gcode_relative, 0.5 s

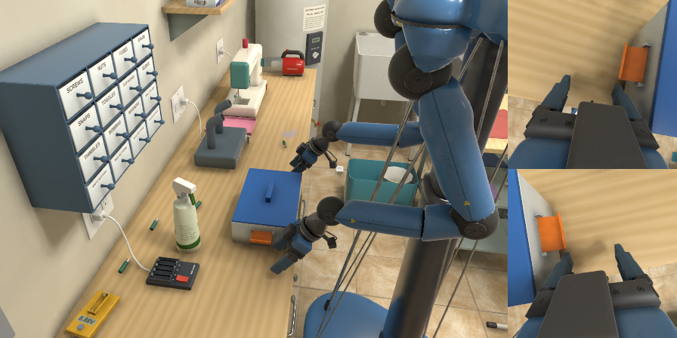R 344 -246 45, 58 -3 -81, -5 -100 1, 80. L 340 201 45, 59 4 -81, 6 -100 -1, 80. Base. Camera 258 1009 884, 15 -82 -55, -98 -18 0

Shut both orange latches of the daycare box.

T1 G91 G1 X26.8 Y2.0 Z-1.8
T2 G91 G1 X27.1 Y-1.8 Z0.0
